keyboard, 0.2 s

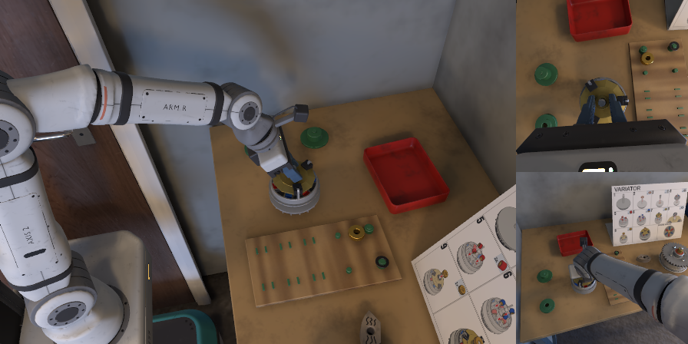R 8 730 589, 42 91 8, 17 0 -99, 25. Camera 829, -7 78 63, 100 9 0

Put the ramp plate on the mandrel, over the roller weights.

> x25
